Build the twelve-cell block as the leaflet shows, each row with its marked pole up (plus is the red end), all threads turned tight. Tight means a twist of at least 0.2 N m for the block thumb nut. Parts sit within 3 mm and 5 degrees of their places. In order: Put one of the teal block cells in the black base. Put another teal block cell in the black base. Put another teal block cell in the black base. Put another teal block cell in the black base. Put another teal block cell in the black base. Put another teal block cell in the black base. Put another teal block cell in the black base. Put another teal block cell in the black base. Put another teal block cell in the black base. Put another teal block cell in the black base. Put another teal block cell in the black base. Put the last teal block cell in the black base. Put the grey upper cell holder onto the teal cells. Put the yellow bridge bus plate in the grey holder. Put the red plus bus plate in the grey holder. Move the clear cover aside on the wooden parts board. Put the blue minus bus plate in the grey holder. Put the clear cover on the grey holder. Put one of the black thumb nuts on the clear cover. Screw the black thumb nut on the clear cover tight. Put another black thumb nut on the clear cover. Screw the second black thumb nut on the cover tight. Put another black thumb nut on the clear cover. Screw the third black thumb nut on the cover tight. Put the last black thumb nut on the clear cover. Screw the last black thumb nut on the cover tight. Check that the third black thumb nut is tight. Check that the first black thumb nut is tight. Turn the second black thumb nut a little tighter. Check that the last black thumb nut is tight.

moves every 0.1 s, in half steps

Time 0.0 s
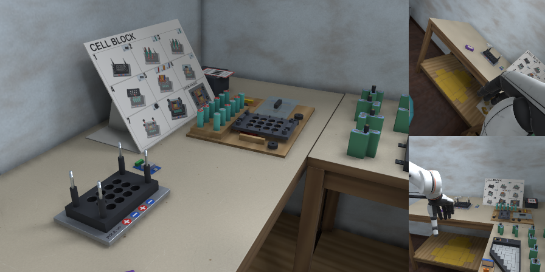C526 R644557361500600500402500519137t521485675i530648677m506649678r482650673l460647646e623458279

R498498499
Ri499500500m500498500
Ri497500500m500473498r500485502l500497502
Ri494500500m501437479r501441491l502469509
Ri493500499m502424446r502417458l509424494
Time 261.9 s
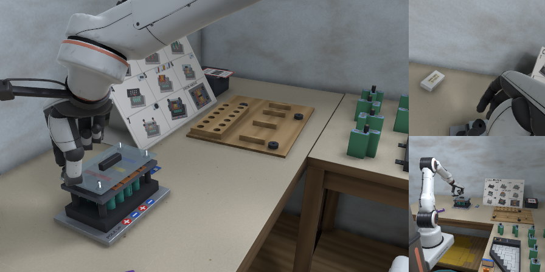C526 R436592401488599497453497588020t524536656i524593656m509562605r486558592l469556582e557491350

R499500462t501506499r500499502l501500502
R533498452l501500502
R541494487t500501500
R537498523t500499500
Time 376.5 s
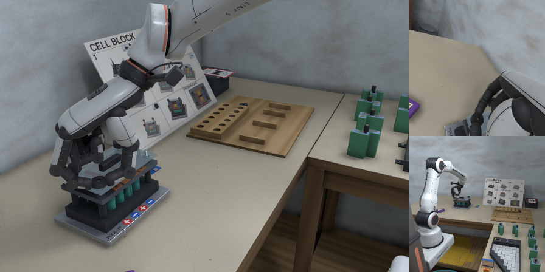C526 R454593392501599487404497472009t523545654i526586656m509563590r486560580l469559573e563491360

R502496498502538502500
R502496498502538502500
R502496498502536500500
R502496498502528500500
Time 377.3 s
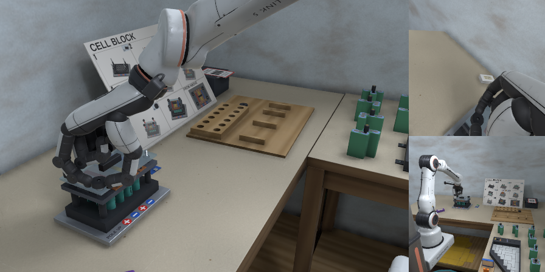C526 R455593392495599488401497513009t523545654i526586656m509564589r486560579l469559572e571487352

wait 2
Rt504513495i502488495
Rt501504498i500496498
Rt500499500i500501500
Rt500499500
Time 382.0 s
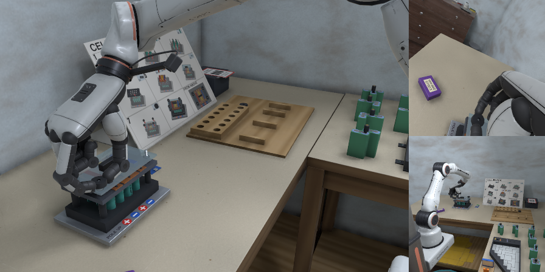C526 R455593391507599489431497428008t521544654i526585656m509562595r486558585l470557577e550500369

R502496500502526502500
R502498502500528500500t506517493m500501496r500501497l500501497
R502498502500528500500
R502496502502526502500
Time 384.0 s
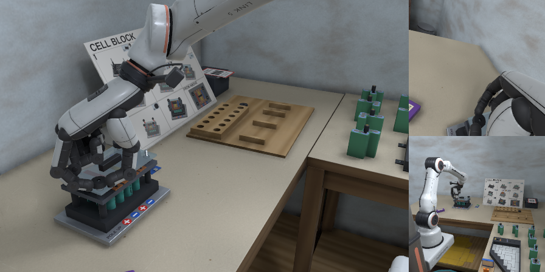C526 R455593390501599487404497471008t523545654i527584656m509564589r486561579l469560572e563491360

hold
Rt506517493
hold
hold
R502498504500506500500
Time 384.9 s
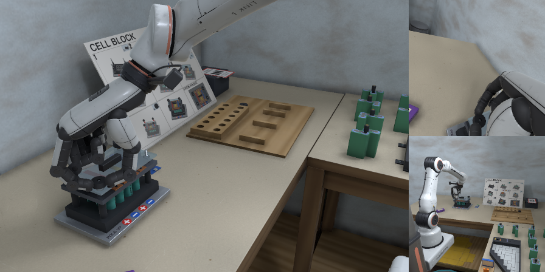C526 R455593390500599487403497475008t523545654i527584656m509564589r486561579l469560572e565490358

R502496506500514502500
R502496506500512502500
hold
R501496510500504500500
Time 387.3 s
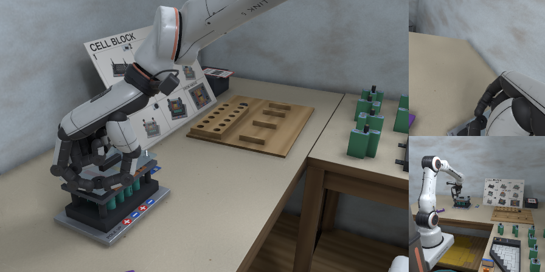C526 R455593389498599487401496488004t527548654i527582656m509564589r486561579l469560572e568488356

Rt500499500i500501500r501500500l499500500
Rt500499500
Rt500499500i499501500
Rt500498500i499502500r499500500l501500500
Rt500495501i499506500m500499502r499499501l501499501
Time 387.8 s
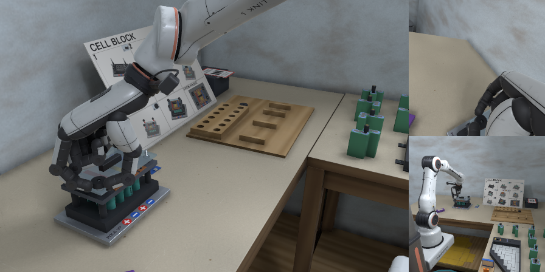C526 R455593389498599487401496487008t526545654i526584657m509564589r486561579l468560572e567489356

Rt499491502i499510499m500499507r499499502l502496504
Rt498495500i499509499m500497510r500497509l501498504
Rt498498500i499504500m500498510r500498506l501498508
Rt499502499m500500508l501499506
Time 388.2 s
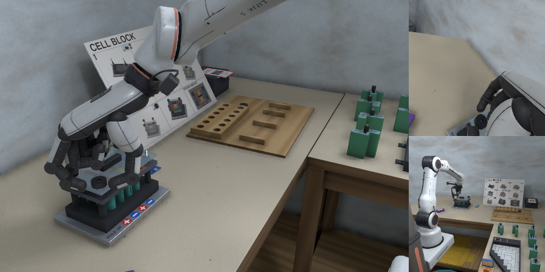C526 R455594389498599487401496487019t525538655i525594656m509562598r486558585l469557576e567489356

Ri500499500r500498505l501500503
Ri500499500m499500503l501500503
hold
Rr500500503
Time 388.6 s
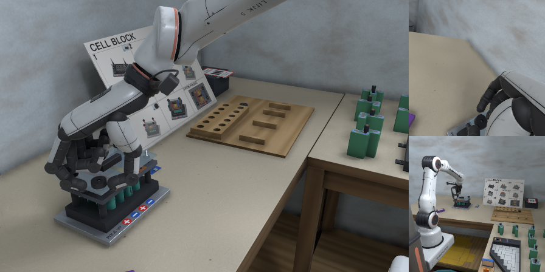C526 R455594389498599487401496487016t525540654i524593656m508561605r486556592l470556583e567489356

Rr500501502l500500502
hold
hold
R502488506
R503478512
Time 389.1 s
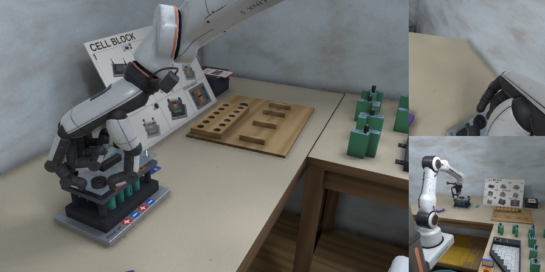C526 R455592390498599487401496487016t525540654i524593656m508561605r486557594l470556585e567489356

R503474510
R502480504
R502488500
R502494500
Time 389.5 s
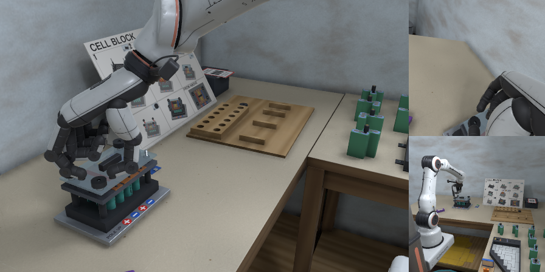C526 R455589391498599487401496487016t525540654i524593656m508561605r486557594l470556585e568488356

hold
hold
R500506502
R500512506
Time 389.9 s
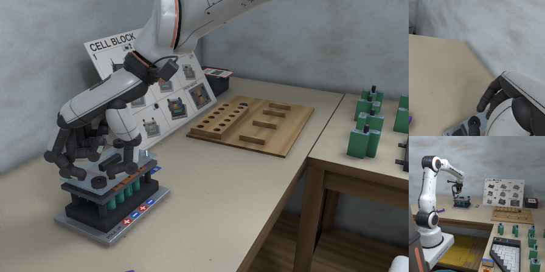C526 R454590391498599487401496487016t525540654i524593656m508561605r486557594l470556585e568488356

R500518506
R502516502
hold
hold
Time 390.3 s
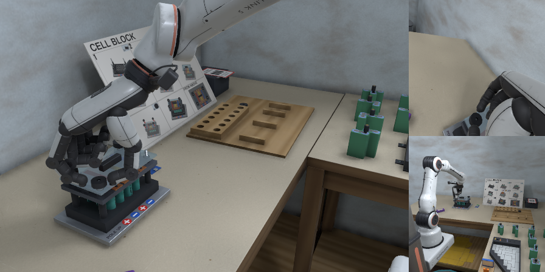C526 R454593392498599487401496487016t525540654i524593656m508561605r486557594l470556585e567489357

R502498498
hold
R502498500500496500500
R502498500500474500500
R500498498500450500500
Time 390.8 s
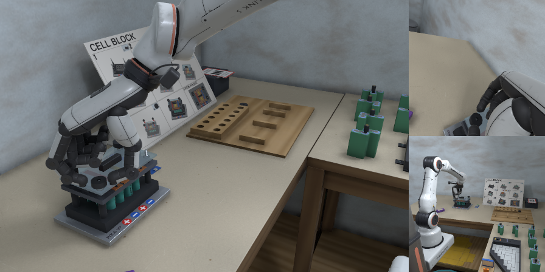C526 R454592392499599487402496479016t525540654i524593656m508561605r486557594l470556585e565490358

R500500498500438500500
R500500498500438500500
R500500500498436500500
R500502500498440498500
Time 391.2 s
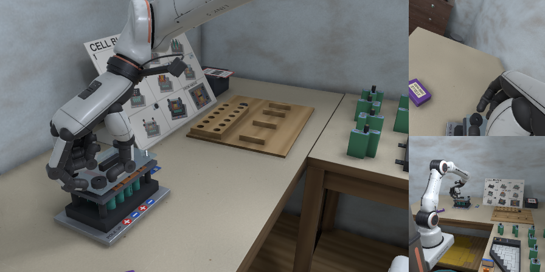C526 R454593391504599489423496437016t525540654i524593656m508561605r486557594l470556585e554497367

R502502500498464498500
R502500498
hold
hold
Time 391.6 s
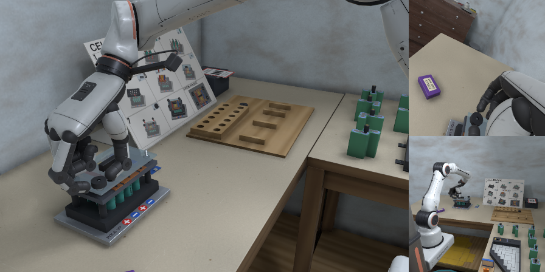C526 R454593391506599489433496425016t525540654i524593656m508561605r486557594l470556585e550501370

Rt500502500i500497500
R502498498t500504500i501495500
hold
R502498498t500503501i501495500
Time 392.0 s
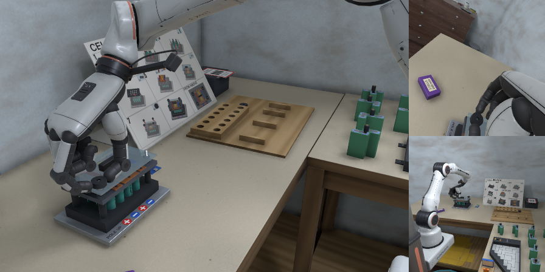C526 R454593391507599489433496426011t525543654i525589657m508561605r486557594l470556585e550501370

R502498498500506500500t500498500i500495500
R502498498500512500500i500495500
R502500500500514500500t500503498i500497498l501500499
R504500500500514500500t501511496i501492495m500501497r500501496l501500497
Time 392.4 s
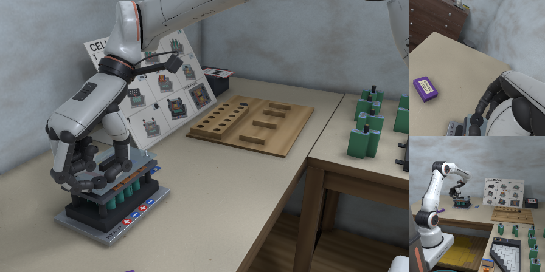C526 R454593391506599489428497430011t524541654i525586657m508561605r486557594l470556585e551500369

R504498500500514502500t502517494i503487492m501500495r500500496l501500496
R502496500502514502500t502517494i503485493r500500496
R502496500502514500500t503517494i503484493m500500495r500500496l501501496
R502496500500514500500m500500496r500500496
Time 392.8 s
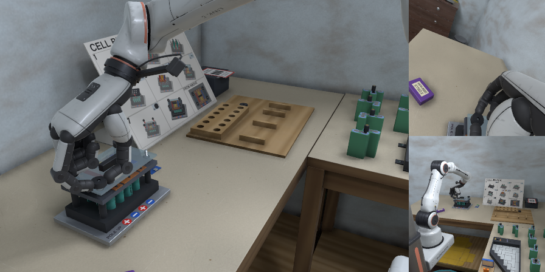C526 R454593391505599488421497438008t523545654i526585656m509562599r486557588l470556580e554497367

R502496500500516502500i502484492m500500496r500501496l501501497
R502498500500516502500m500500496r499501496l500501497
R502498500500514500500
R502498500500514500500t505517493m500500496r499501496l500501497
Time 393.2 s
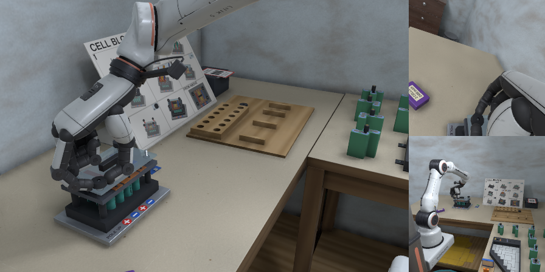C526 R454593391504599487415496447008t522544654i526585656m509562594r486558584l470558576e557495365

R502498500502516500500
R502498500502516500500m500501497r500501497l500501497
R502498502500512500500
R502498502500508502500t507517493m500502498r500502499
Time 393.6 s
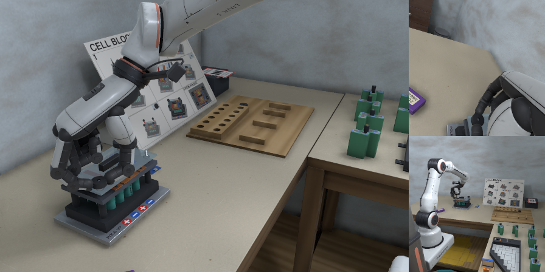C526 R454593391503599487410497456008t520544654i526585656m509563590r486559580l469559572e559494363

R502498500500498500500
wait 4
Rt506511496i502490495
Rt501503499i500497499
Rt500499500i500501500
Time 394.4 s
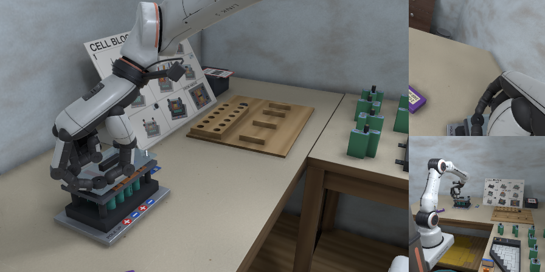C526 R454593391503599488411497455010t520543654i526586656m509564589r486560580l469559572e559494363

Rt500499500
Rt501498500i500502500
Rt500498500i499502500
Rt500496501i499504500
Rt500497500
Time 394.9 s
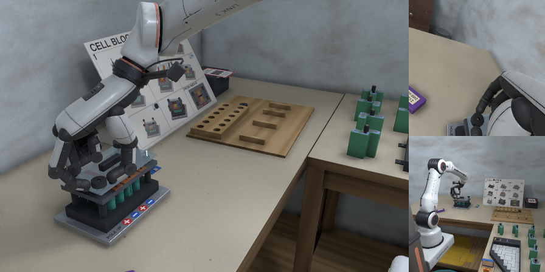C526 R454593391503599488411497455016t520540654i525590657m509564589r486560580l469559572e559494363

Rt501500500i500503500m500499503r500499502l500499502
Rt502501500m500499507r500500505l501498505
Rt503501500m500498510r500499505l500499504
Rm500499510r500498509l501498507
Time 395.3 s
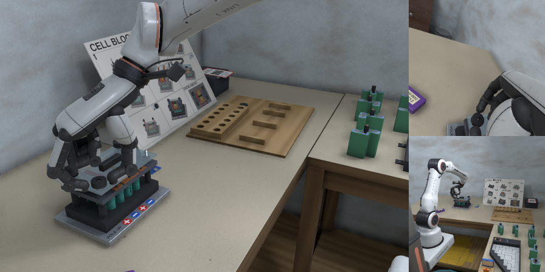C526 R455593391503599488411497455016t522540654i525592657m509562596r486559584l469557576e559494363

Rt502500500i499501500m500500508
Rm500500505r500499507l501499505
Rm500500503r500500503
Rr500500502l500500502
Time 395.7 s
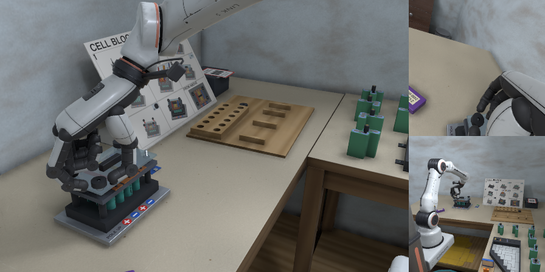C526 R455593391503599488411497455017t524540654i524593657m509562605r486557593l470556583e559494363

R502494500l500500502
R504478500
R507466511502502500500
R522468536502508502500
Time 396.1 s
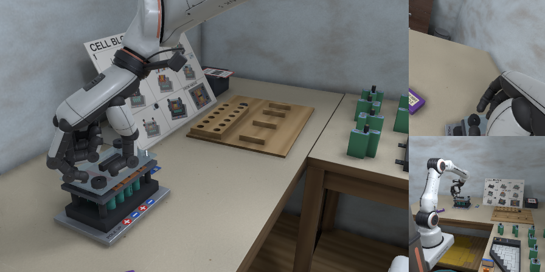C526 R455589393502599488410497456017t524540654i524593657m509562605r486557593l469556585e560493363

R536480563502514502500
R546492583504520500500
R552502594504522500500
R554508596504522500500
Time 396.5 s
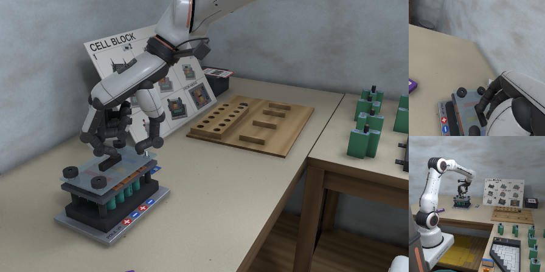C526 R465588412500600490405497470017t524540654i524593657m509562605r486557594l469556585e566491365

R553510598506522500500
R554510596506522500500
R554510596506522498500
R553510598506522498500
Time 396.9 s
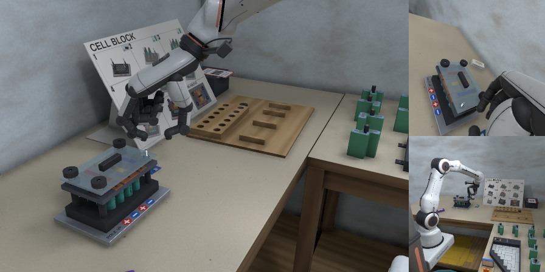C526 R476590433498600493401497487017t524540654i524593657m509562605r486557594l469556585e569492370

R552510596506522498500
R552510596508522499500
R554510596508522499500
R554510596506522498500
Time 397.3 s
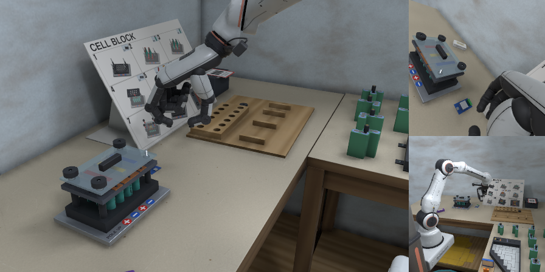C526 R488593455498600497400498504017t524540654i524593657m509562605r486557593l469556585e571494376

R552510596506522498500
R551510598508522499500
R552510596508522499500
R550510596506522498500
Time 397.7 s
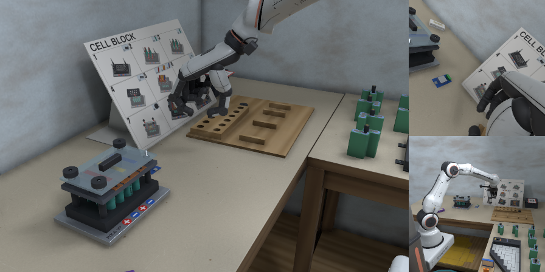C526 R499596477499600501402498520017t524540654i524593657m509562605r486557593l469556585e573498384

R549510598506524496500
R550510596508524497500
R550510594508522499500
R552508596508522499500
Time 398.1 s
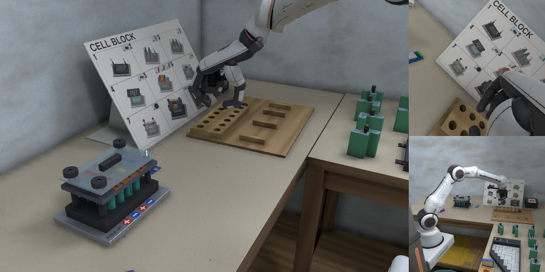C526 R510598499501600504407499537017t524540654i524593657m509562605r486557594l469556585e575504393

R551510598506522496500
R549510598506522496500
R548510595506522496500
R549510598508524497500
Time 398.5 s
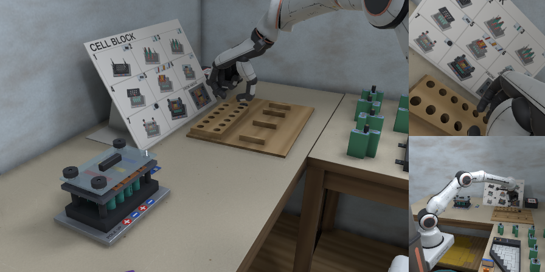C526 R520601518504600505414500550017t524540654i524593657m509562605r486557593l469556585e576514404

R548514593508522497500
R546522591506520496500
R537530579506518496500
R521536548506512498500
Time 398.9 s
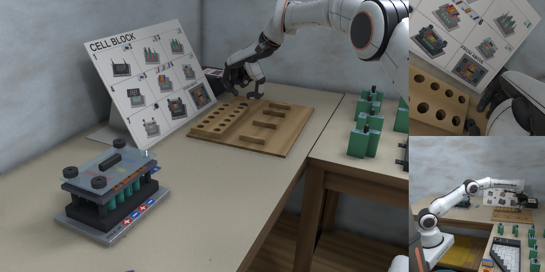C526 R531607539507599507423501564017t524540654i524593657m509562605r486557594l469556585e577530415

R507532520
R502516506
hold
hold
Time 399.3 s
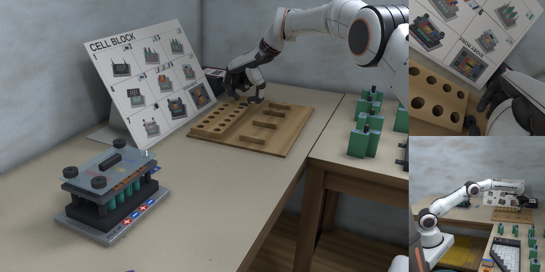C526 R532611541507599509424500565017t524540654i524593657m509562605r486557594l469556585e578533417

hold
hold
hold
R496496496
R496496494
